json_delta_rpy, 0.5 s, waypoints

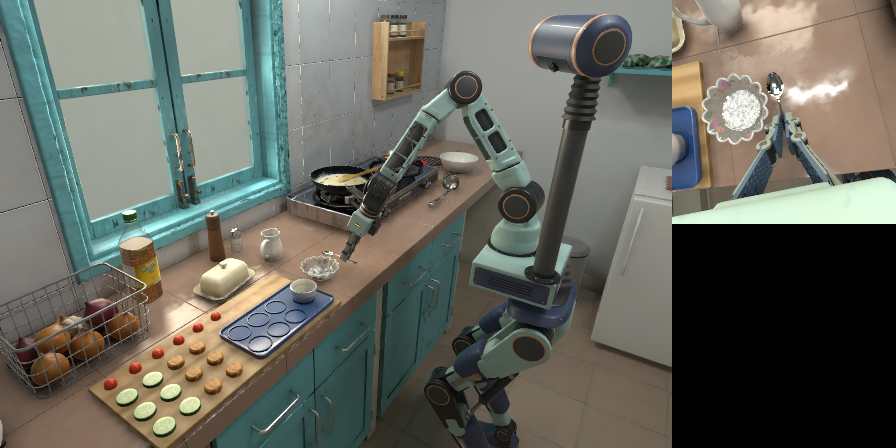R 489 221 56, 41 4 -91, 7 -100 -2, 6. Base. Camera -194 1278 750, 51 -75 -42, -83 -57 0

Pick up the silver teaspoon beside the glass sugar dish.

{"arm": {"position": {"x": -6.4, "y": 64.6, "z": 40.9}, "rotation": {"roll": 23.0, "pitch": 18.0, "yaw": -10.4}, "grip": 0.00}}
